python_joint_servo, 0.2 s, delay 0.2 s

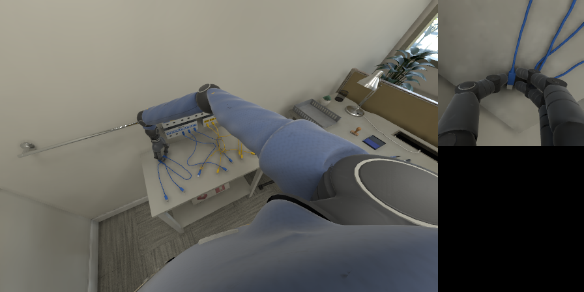R joints 76 5 -111 57 -64 0 10, 871 43 22, 0 0 -100, -70 72 1, 14, tips 0 -18 175, 15 19 177, -15 19 177. Torso joints 890. Base. Head -27 51. Camera 128 -36 920, 56 -28 -78, -45 -89 0
arm.servo_j([1.332, 0.085, -1.934, 0.993, -1.119, 0.002, 0.178])
arm.gripper.move(0.014)
arm.move_thumb(0.000, -0.018, 0.175)
arm.move_index(0.015, 0.019, 0.177)
arm.move_middle(-0.015, 0.019, 0.177)
torso.move(0.890)
base.move(0.000, 0.000, 0.000)
head.move(-0.470, 0.889)

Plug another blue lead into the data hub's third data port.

arm.servo_j([1.323, 0.077, -1.938, 0.972, -1.115, 0.004, 0.173])
arm.gripper.move(0.023)
arm.move_thumb(0.000, -0.024, 0.178)
arm.move_index(0.015, 0.022, 0.179)
arm.move_middle(-0.015, 0.021, 0.179)
base.move(0.000, 0.000, 0.001)
